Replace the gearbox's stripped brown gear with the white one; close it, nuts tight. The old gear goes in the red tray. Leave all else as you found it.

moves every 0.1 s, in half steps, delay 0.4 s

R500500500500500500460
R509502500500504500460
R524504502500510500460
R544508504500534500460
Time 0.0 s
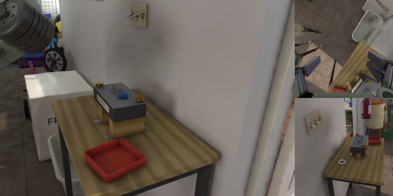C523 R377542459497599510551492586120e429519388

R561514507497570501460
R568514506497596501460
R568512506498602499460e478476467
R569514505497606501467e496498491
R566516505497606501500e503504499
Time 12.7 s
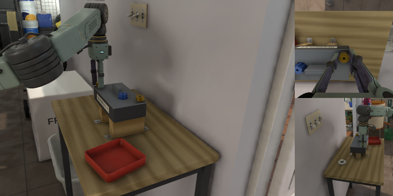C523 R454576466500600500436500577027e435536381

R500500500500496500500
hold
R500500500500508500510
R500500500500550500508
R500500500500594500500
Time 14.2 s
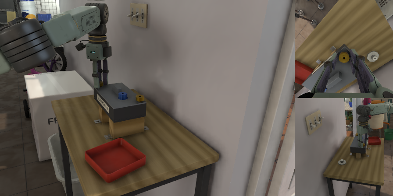C523 R454576466500600500547500588035e432528380

R500498500500620500500e501502498
R500500500500620500500e502506501
R500500500500620500500e500500500
R500500500500618500500e498496499
R500500500500616500500e500500500
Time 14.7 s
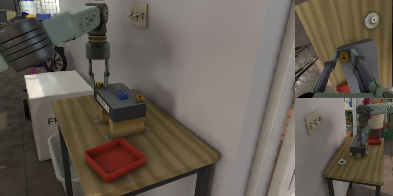C523 R454576466500600500600500497035e432527380

R499500502500618500500e500500500
R500500500500616500500e502502501
R500500500500620500500e500500500
R500500500500618500500e502504501
R500500500500618500500
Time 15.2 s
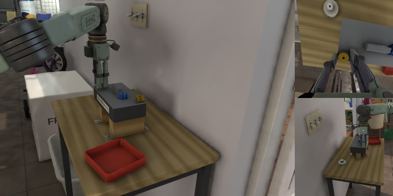C523 R454576467500600500541500409035e432527380

R500500500500618500500e500500500
R500500500500618500500e500500500
R500502500500616500500
R500500500500602500487
R500498500500520500500
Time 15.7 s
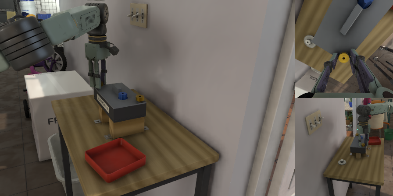C523 R454576466500600500434500425035e432527380

R500500500500430500500
R500500500500388500500
R498500499500382500500e517538503
R498500499500380500500
R498500499500382500494
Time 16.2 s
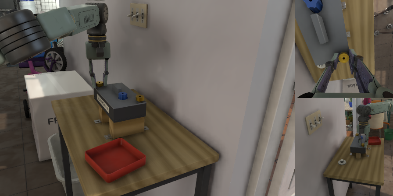C523 R454576467500600500411500454028e431525380

R498500499500382500500
R498500499500382500500
R498500499498380499500e505514503
R499500497498378499500e502504501
R499500497500380500500
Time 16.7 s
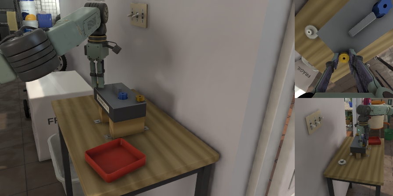C523 R454576467500600501501501400027e435534380

R499500497497380501500e498494499
R499500497498380499500
R499500497498382499500e498496499
R499500497498380499500e497492498
R502500497498380499500
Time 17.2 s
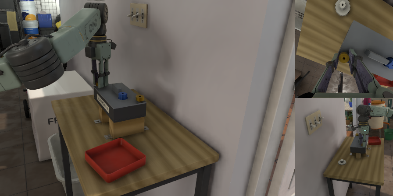C523 R454576467500600500591500459027e436536381

R502500497498378499500e498496499
R502500497500378500500
R501500498500382500500e500500500
R501500498501382498500e497490498
R503500499501380498500
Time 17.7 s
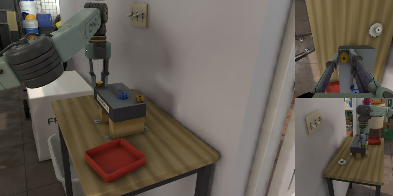C523 R454576467500600500577500564027e436536381

R503500499500382500500e498496499
R503500499500382500500
R503500499501384498500e505514503
R502500501501382498500
R502500501501396498510
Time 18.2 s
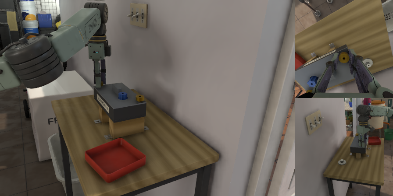C523 R454576467499600500475500597027e435536381

R500500500500480500508
R500500500500562500500
R500500500501602498500
R500500500501612498500
R500500500500612500500e488466493
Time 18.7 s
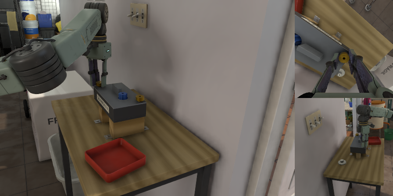C523 R454576466500600500410500545029e437540382

R500500500500610500500
R500500500500610500500
R500500500502612501500
R500498500502612501500
R500500500500610500500e496490500
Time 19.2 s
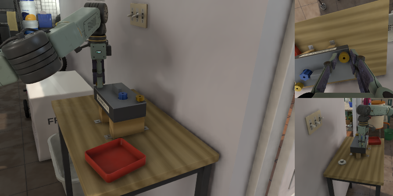C523 R454576467500600500495500600035e434532380

R500500500500608500500
R500500500500610500500e500500500
R500498500500610500500e503506499
R500502500500602500487
R500500500500562500500
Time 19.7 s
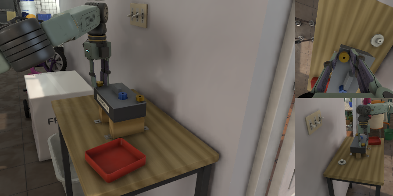C523 R454576467500600500584500554035e432527380

R500498500500522500500
R500500500
hold
hold
R502500501500500500494
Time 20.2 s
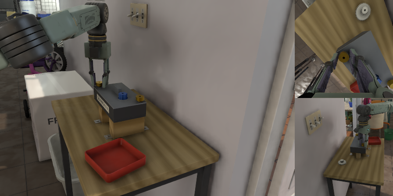C523 R454575467500600500599500486028e431525380

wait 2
R500500500501452498500
R500500500501406498500
R502500501500392500500
R500500500500388500500
R500500500500388500500
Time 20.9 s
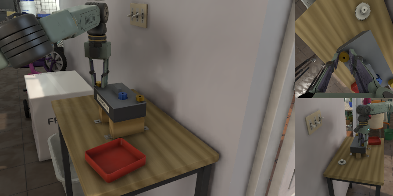C523 R454575466500600500600500491027e432527380

R500498500500390500500
R500498500500392500500
R500498500500392500500e501500503
R500498500500388500500
R498498499500390500500e501502503
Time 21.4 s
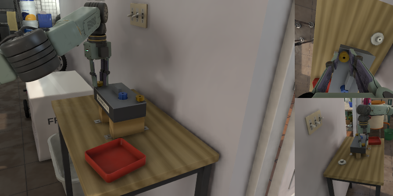C523 R454575466500600500558500581027e435535381

R498498499500390500500e496488500
R498496499500392500500
R498496499500390500500
R498496499498396499500
R498496499498436499500
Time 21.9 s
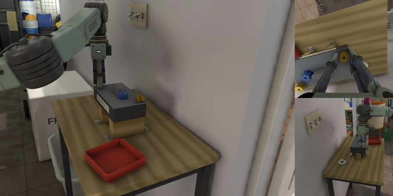C523 R454575467500600500459500591027e435536381

R499496497500478500500
hold
hold
R499498497
R499500497497500501510
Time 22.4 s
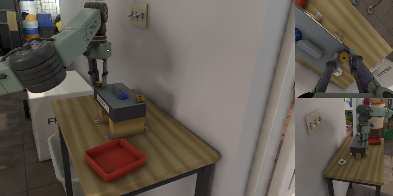C523 R454575467500600500406500534027e437540382

hold
R498500499500502500500
hold
R500502500500508500500
R500500500500546500500
R500500500500588500500
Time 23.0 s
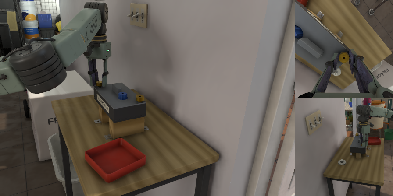C523 R454575466500600500406500533036e437540382

R500500500500608500500e490468494
R500500500500612500500
R500498500500610500500
R500500500500610500500
R501500498502608501500
